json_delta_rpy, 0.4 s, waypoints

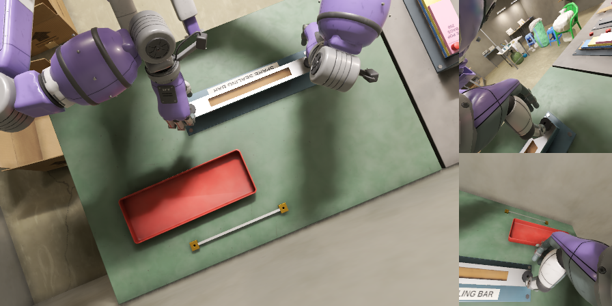R 446 -12 125, -9 18 -98, 92 -35 -15, 36, tips 15 21 124, 21 73 125, 4 72 125, -12 73 122. L 441 310 112, 0 0 -100, 92 -40 0, 36, tips 15 -21 124, 21 -72 125, 4 -72 125, -12 -74 122. Base. Camera 649 -2 933, -8 4 -100, 38 92 1

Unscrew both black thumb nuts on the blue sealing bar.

{"right": {"position": {"x": -1.6, "y": 0.6, "z": -11.1}, "rotation": {"roll": -9.0, "pitch": -3.5, "yaw": -31.3}, "grip": 0.38, "thumb": {"thumb_x": 0.1, "thumb_y": 0.0, "thumb_z": -0.1}, "index": {"index_x": 0.0, "index_y": 0.4, "index_z": 0.1}, "middle": {"middle_x": 0.0, "middle_y": 0.1, "middle_z": 0.0}, "ring": {"ring_x": 0.0, "ring_y": -0.1, "ring_z": 0.0}}, "left": {"position": {"x": -0.1, "y": 0.0, "z": 0.2}, "rotation": {"roll": -0.1, "pitch": 0.0, "yaw": 0.0}, "thumb": {"thumb_x": 0.1, "thumb_y": -0.5, "thumb_z": 0.2}, "index": {"index_x": 0.0, "index_y": -0.2, "index_z": 0.0}, "middle": {"middle_x": 0.0, "middle_y": 0.1, "middle_z": 0.3}, "ring": {"ring_x": 0.0, "ring_y": 0.1, "ring_z": 0.0}}, "base": {"forward": -0.1, "left": 0.1, "turn_left": 0.0}}
